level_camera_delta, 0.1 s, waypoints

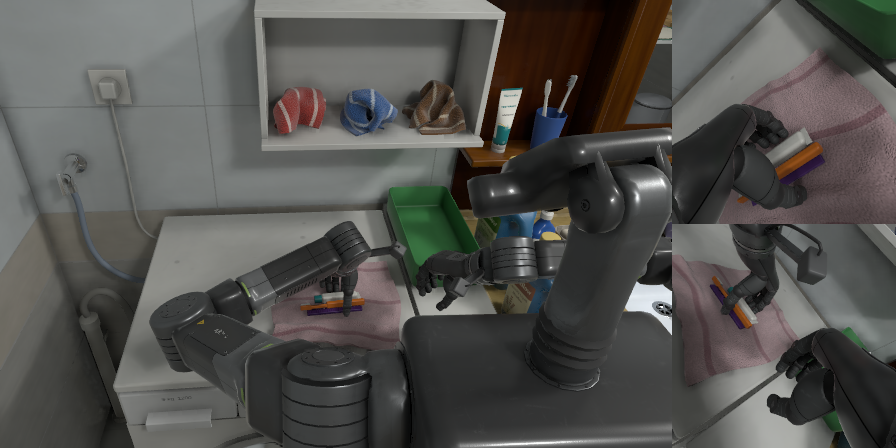R 215 693 737, -9 99 12, -60 -15 79, 29, tips 15 25 125, 21 69 125, 4 69 125, -12 70 122, -28 71 109. L 41 761 798, 2 99 -12, 13 -12 -98, 64, tips 15 -7 125, 21 -86 126, 4 -86 126, -12 -87 122, -27 -87 109. Base. Camera 786, 2 58 82, 100 -3 0

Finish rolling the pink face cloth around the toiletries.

R500500500500500500501t500500500i500500500m500500500r500501500l500500500 L500500496501500500499t500499500i500500500m500500500r500500500l500499500 B500500500
